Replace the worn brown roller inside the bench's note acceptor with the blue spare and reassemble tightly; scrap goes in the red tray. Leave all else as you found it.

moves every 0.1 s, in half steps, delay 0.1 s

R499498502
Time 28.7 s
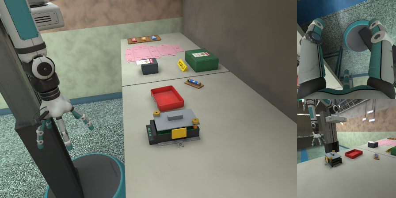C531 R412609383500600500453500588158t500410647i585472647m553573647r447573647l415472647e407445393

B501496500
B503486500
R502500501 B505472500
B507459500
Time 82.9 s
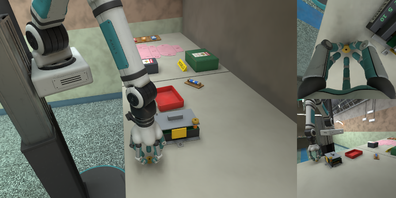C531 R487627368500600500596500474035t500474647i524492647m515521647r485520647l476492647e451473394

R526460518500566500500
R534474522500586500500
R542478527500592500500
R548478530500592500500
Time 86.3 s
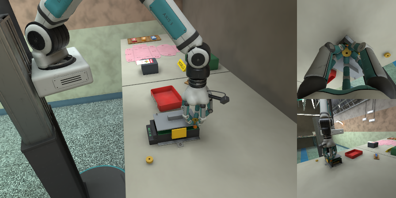C531 R532615396500600500400500504022t500481647i519494647m511515647r489515648l483494647e465477414

Rt500514492i482506489m490486490r512484488l516505490
R497496501500486500500t500513493r512485489
R497496501500448500500
R497496501500412500500
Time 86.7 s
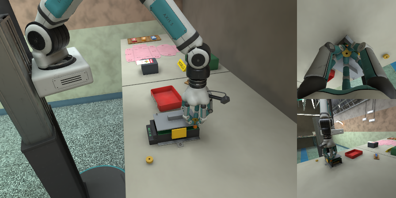C531 R532615396500600500400500495020t500482646i518494646m511515646r488514646l484495646e465477414

R497496501501396498500
R497496501501394498500
R497496501500394500500
R497496501500394500500
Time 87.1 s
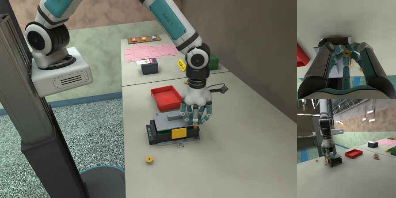C531 R532615396500600500431500427020t500482646i518494646m511515646r489514646l484495646e465477414

R497496501500394500500
R497496501500394500500i484507490r513486489l515503491
R499496502500394500500
R499496502500396500500
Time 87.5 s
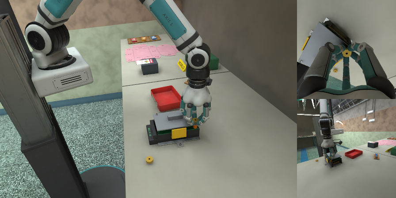C531 R532615396500600500504500400020t500482646i518494646m511515646r489514647l484495646e465477414

R499496502500396500500
R499496502500394500500
R499496502501394498500
R497496501501394498500
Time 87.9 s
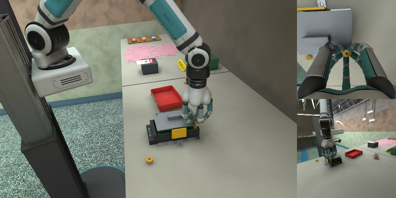C531 R532615396500600500574500432021t500482646i517494646m510515646r488514647l483495646e465477414

R497496501500394500500
R499496502500394500500
R499496502500394500500
R497496501500394500500
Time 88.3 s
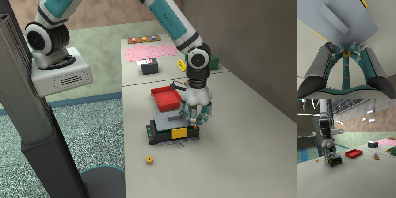C531 R532615396500600500599500515020t500482646i518494646m510515646r488514647l483495646e465477414

R496496503498394499500i484506491r515486489
R496496503500396500500
R496496503500396500500
R496496503500394500500
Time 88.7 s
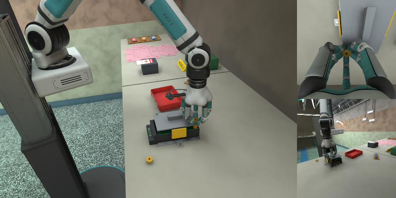C531 R532615396500600500567500574020t500482646i518494646m510515646r489514647l483495646e465477414

R496496503500394500500
R496496503500394500500
R496496503500394500500
R496496503500394500500
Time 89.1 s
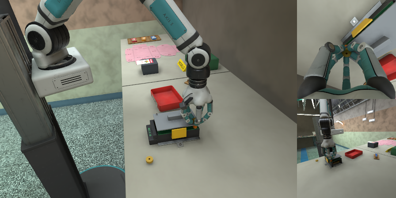C531 R532615396500600500493500600020t500482646i518494646m511515646r489514647l483495646e465477414

R497496501500394500500
R497496501500394500500
R497496501500398500500i484507490l514504492
R497496501500430500500
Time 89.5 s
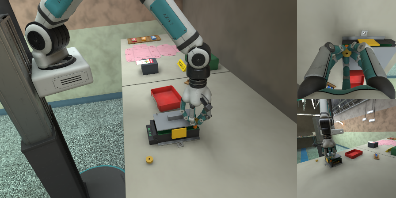C531 R532615396500600500424500565020t500482646i518494646m511515646r489514647l484495646e465477414

R497496501501472498500
hold
R497496501500500500500
hold
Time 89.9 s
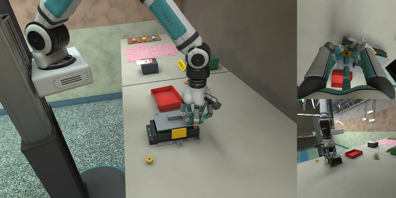C531 R532615396500600500412500548020t500482646i518494646m511515646r489515647l483495646e465477414

Rt500511494i486507492m492488492r512488491l512502494
R497496501500502500500t500505498i494503497m496495497r505495497l505501498
R497496501500504500500t500499500i500499500m500501500r500501500l499500500
R497496501500510500500i501500500
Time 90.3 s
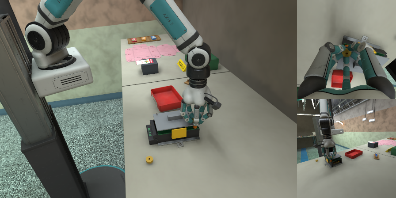C531 R532615396500600500412500548021t500482647i518494646m511515646r489515647l483495646e465477414

R497498501500518500500m500501500r500501500
R497498501500546500500t500499499i501500499m500500499r500500499l500499499
R496498500500580500500t500498499i502500499m501502499r498501499l498499499
R496498500500600500500t500494500i505499500m503504500r496504500l495497500
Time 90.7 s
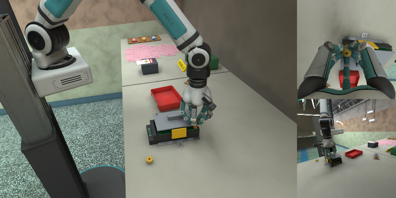C531 R532615396500600500428500569025t500480646i520492646m512516646r489516647l481495646e465477414

R497498501498604499500t500494500m503505500l494497500
R497498501498604499500i503500501m502503501l495498501
R497498501500604500500t500499500r499502500l498499501
R498498499501604498500
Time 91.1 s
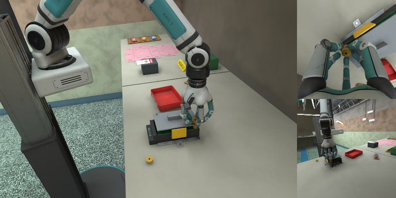C531 R532615396500600500497500600035t500474646i524492647m515521646r485520647l475492646e465477414

R498498499501604498500
R497496501500604500500
R497496501500604500500
R499498502500604500500
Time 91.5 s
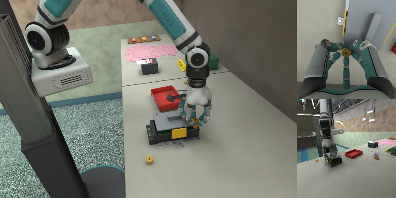C531 R532614396500600500575500566036t500474646i524492647m515521647r485521647l476492647e465477414

R497498501500604500500
R498498499500604500500
R498498499501604498500
R497498501501604498500
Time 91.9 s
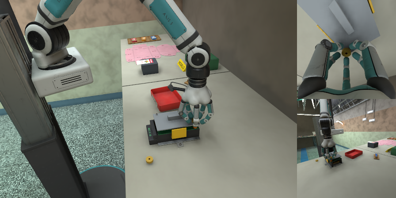C531 R532614396500600500600500503036t500474646i524492647m515521647r485521647l476492647e465477414

R497498501500604500500
R497498501500604500500
R497498501500604500500
R497498501501604498500
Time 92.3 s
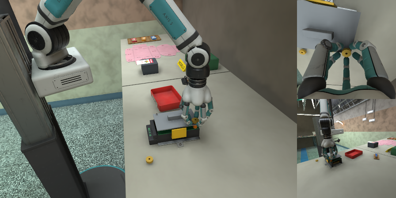C531 R532614396500600500573500432036t500474646i524492647m515521647r485521647l476492647e465477414

R498498499501602498500
R498498499500604500500
R497498501500604500500
R497498501500604500500
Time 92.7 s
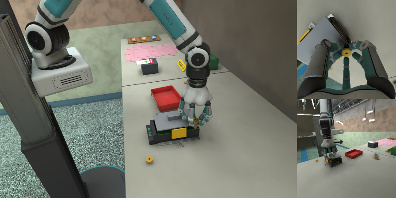C531 R532614396500600500504500400036t500474646i524492647m515521647r485521647l476492647e465477414

R497498501501604498500
R498498499501604498500
R498498499500604500500
R497498501500604500500
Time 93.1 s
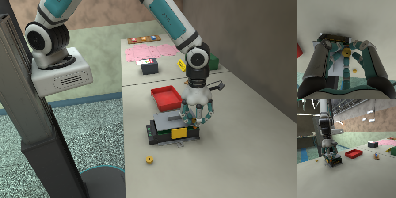C531 R532614396500600500432500426036t500474646i524492647m515521647r485521647l476492647e465477414

R497498501500604500500
R497496501500604500500
R497498501500584500500
R497498501500542500500
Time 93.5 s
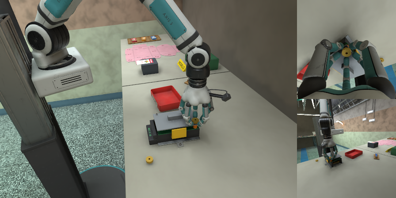C531 R532614396500600500400500500036t500474646i524492647m515521647r485521647l476492647e465477414

R497498501500512500500
hold
hold
Rt500503500i496501500m498497500r502497500l503501500
Rt500506500i495502500m497496500r503496500l506502500
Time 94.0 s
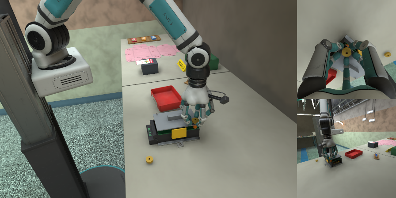C531 R532614396500600500400500505036t500474646i524492647m515521647r485521647l476492647e465477414

Rt500509500i494502500m497496500r503496500l505502500
Rt500504501i494502500m497496500r504496500l505502500
Rt500502501i494502500m497496500r504496500l505502500
Rt500501499i497500499m499499499r501499499l501500499
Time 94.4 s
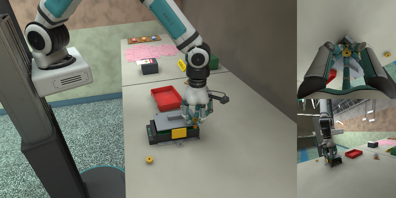C531 R532614396500600500400500505025t500481647i520494647m512517647r488517647l480494647e465477414

Rt500506496i493502495m496494496r503495496l506502496
Rt500510494i487504492m493490493r506491493l511504493
R497498501500480500500t500509496i488504493m494491494r506492495
R497496501500438500500r505493496l510503495
